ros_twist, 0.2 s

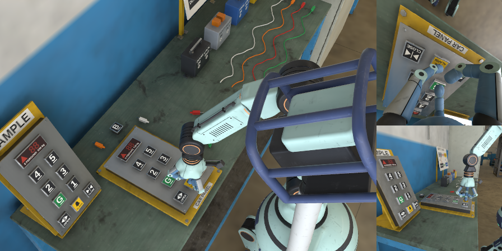R 300 109 65, 0 0 -100, 2 100 0, 10, tips 0 1 146, 16 10 108, -16 9 108. Base. Camera 11 674 1263, 28 -51 -81, -86 -50 2

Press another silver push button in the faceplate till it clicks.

twist: {linear: {x: -0.002, y: 0.175, z: 0.038}, angular: {x: 0.00, y: 0.00, z: 0.00}}
gripper: {position: 0.010}
thumb: {thumb_x: 0.000, thumb_y: -0.002, thumb_z: 0.007}
index: {index_x: 0.000, index_y: 0.000, index_z: 0.000}
middle: {middle_x: 0.000, middle_y: 0.000, middle_z: 0.000}
cmd_vel: {linear: {x: 0.000, y: 0.002}, angular: {z: 0.00}}
